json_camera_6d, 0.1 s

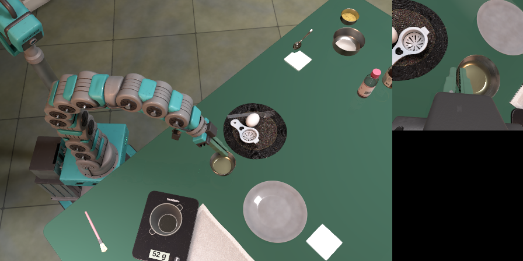R 92 70 1224, 60 54 58, -16 80 -58, 5. Camera 1945, -4 -46 -89
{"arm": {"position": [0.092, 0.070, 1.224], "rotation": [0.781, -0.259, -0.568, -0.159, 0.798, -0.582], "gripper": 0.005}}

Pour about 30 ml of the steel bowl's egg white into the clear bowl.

{"arm": {"position": [0.072, 0.076, 1.188], "rotation": [0.775, -0.206, -0.598, -0.227, 0.792, -0.567], "gripper": 0.000}}
